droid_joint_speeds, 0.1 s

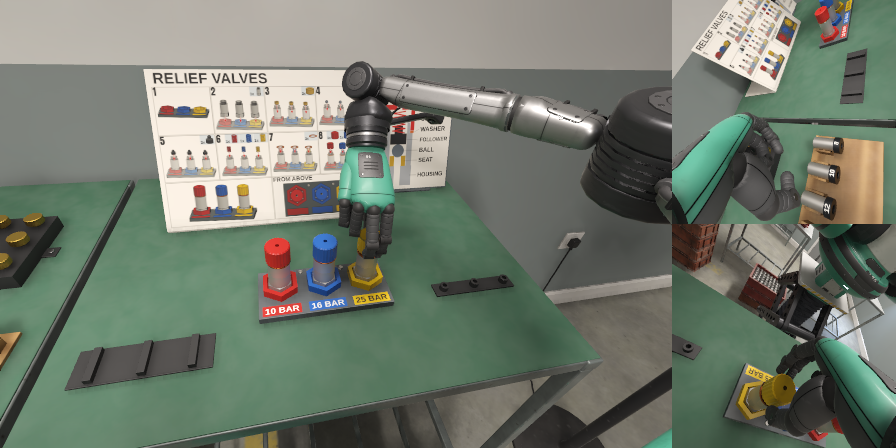R joints 108 44 -103 75 128 -109 -127, 474 -240 103, -1 1 -100, -95 32 1, 41, tips 15 18 124, 23 74 125, 6 75 126, -10 40 66, -21 39 60. L joints 116 75 -101 86 123 -71 -51, 521 360 152, 0 0 -100, -51 86 0, 13, tips 17 -27 107, 17 -67 108, 6 -43 74, -10 -41 66, -22 -40 59. Torso joints 221. Base. Head -22 31. Camera 150 -34 432, 71 -32 -63, -37 -93 6

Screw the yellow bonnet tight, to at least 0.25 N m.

[-0.01, -0.02, 0.00, -0.02, 0.00, 0.01, 0.00, 0.59, -0.001, 0.010, 0.000, 0.000, 0.000, 0.000, 0.000, -0.021, 0.000, 0.000, 0.000, 0.000, 0.000, 0.000, 0.000, 0.00, 0.00, 0.00, 0.01, -0.01, 0.00, 0.01, 0.86, 0.000, 0.000, 0.000, 0.000, 0.000, 0.000, 0.000, 0.000, 0.000, 0.000, 0.000, 0.000, 0.000, 0.000, 0.000, 0.000, 0.000, 0.000, 0.00, 0.00, 0.00]
